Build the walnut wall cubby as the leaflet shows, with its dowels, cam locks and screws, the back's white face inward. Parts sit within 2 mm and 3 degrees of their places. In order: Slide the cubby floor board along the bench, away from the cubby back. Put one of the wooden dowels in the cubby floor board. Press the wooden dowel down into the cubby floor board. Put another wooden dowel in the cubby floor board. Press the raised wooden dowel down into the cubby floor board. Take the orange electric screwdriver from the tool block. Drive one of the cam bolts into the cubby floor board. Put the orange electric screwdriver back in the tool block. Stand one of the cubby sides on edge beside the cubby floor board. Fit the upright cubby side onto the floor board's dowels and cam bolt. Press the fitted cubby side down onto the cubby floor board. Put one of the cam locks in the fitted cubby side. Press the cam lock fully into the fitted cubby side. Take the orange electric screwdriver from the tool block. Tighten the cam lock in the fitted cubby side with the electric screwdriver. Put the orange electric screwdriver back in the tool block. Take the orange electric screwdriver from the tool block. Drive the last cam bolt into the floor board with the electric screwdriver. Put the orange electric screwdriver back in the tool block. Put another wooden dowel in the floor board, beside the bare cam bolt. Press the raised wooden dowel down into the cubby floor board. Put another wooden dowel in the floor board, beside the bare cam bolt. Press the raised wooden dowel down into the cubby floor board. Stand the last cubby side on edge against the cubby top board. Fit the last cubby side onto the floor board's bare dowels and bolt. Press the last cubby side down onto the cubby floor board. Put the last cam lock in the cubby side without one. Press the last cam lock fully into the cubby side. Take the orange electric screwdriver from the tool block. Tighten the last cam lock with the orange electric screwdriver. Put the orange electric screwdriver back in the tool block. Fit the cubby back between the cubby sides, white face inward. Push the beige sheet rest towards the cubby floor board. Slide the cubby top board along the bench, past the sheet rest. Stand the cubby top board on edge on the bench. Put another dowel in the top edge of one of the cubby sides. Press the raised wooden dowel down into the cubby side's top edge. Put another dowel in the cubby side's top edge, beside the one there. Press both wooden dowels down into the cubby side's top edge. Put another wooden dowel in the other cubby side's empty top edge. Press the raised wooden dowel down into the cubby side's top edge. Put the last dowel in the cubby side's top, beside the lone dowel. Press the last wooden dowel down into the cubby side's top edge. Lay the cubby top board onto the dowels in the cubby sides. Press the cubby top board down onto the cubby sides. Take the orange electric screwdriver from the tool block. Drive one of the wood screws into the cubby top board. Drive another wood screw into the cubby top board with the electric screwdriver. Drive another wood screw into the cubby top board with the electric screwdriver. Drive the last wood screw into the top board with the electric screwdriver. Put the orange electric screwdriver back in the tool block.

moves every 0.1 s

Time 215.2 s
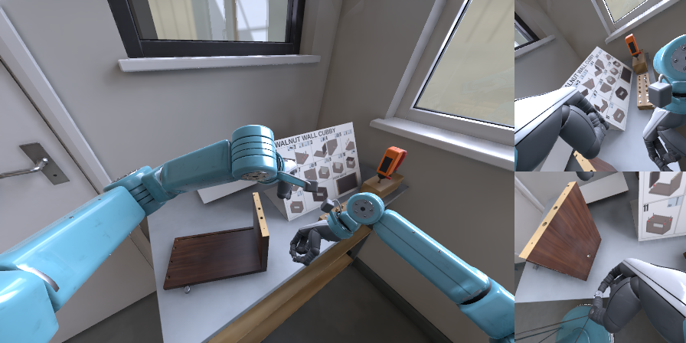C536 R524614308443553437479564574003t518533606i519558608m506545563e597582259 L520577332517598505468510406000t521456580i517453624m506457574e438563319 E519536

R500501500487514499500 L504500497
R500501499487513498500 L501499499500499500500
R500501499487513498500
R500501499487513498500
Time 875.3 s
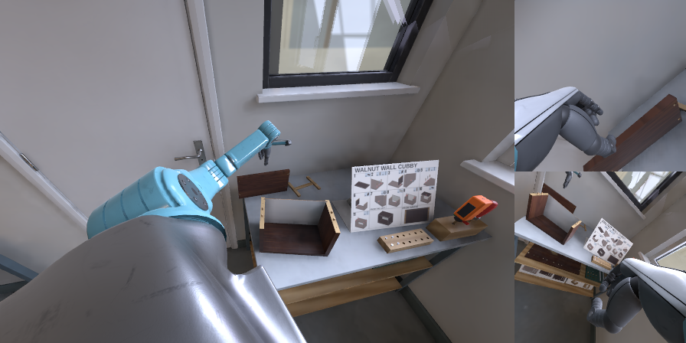C539 R608591226500600500526500597008t518531606i518564608m507544574e591536131 L507619422500600500523500403059t516491624i518408627m505426621e463583345 E560539

Lt499520499i503486497m500473504
Lt500508498m500486500
hold
hold
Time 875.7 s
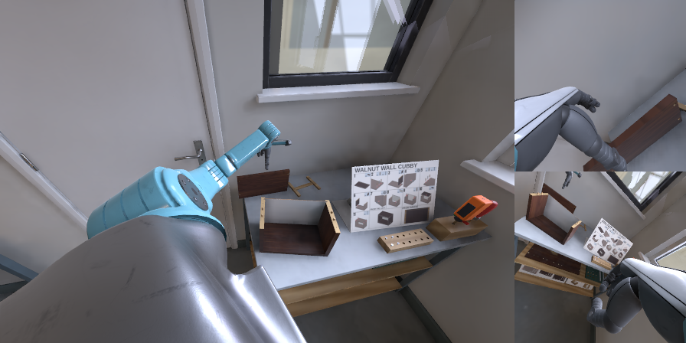C539 R608591226500600500526500597008t518531606i518564608m507544574e591536131 L507619422500600500523500403096t515511623i521394624m504395626e463583345 E560539

L501507500t500493501i500507501m500504499
L501514501t500486501i500512501m500510499
L501521501t500484501i500514501m500512500
L501523501t500487500i500512500m500513500
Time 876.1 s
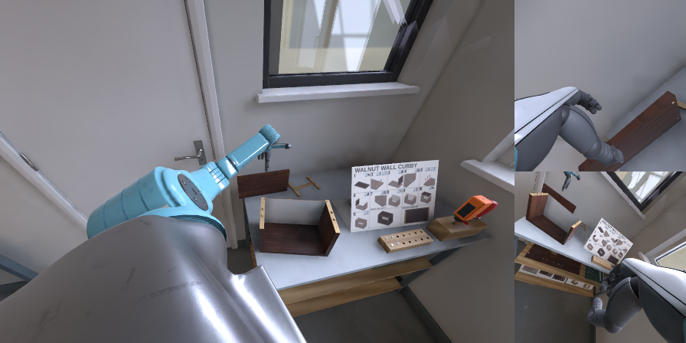C539 R608591226500600500526500597008t518531606i518564608m507544574e591536131 L507624422500600500523500403079t515499624i521406625m504403625e464585344 E560539

L501521501t500487500i500512500m500513500
L501517500t500486500i500511500m500512500
L500512500t500493500i500511500m500512500
L499508500t500496500i500505500m500505500
